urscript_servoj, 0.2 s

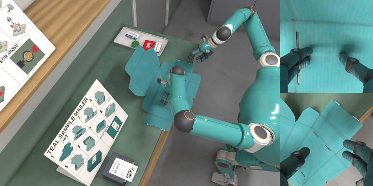R joints 125 87 -60 132 -89 82 35, 482 -170 133, 49 17 -85, -61 -64 -47, 60, tips 0 -40 145, 12 38 146, -12 38 147. L joints 138 53 -94 97 -82 78 -16, 558 63 20, 18 3 -98, 1 -100 -2, 51, tips 0 33 145, 12 -33 147, -12 -38 145. Torso joints 302. Base. Camera 338 827 1199, 26 -51 -82, -91 -41 -4
servoj([2.1833, 1.5250, -1.0525, 2.3118, -1.5485, 1.4332, 0.6072]) # right
rq_move(133) # right
set_thumb([0.000, -0.040, 0.145]) # right
set_index([0.012, 0.038, 0.146]) # right
set_middle([-0.012, 0.038, 0.147]) # right
servoj([2.4028, 0.9172, -1.6379, 1.6988, -1.4295, 1.3649, -0.2862]) # left
rq_move(151) # left
set_thumb([0.000, 0.033, 0.145]) # left
set_index([0.012, -0.033, 0.147]) # left
set_middle([-0.012, -0.038, 0.145]) # left
set_torso([0.302])
set_base([0.000, 0.000, 0.0000])

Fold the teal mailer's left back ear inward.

servoj([2.2495, 1.3266, -1.0951, 2.3574, -1.5546, 1.6046, 1.1396]) # right
set_middle([-0.012, 0.037, 0.147]) # right
servoj([2.3876, 0.9137, -1.6441, 1.7025, -1.4384, 1.3468, -0.2799]) # left
rq_move(144) # left
set_thumb([0.000, 0.037, 0.146]) # left
set_index([0.012, -0.036, 0.146]) # left
set_middle([-0.012, -0.036, 0.146]) # left
set_base([0.000, 0.000, -0.0001])
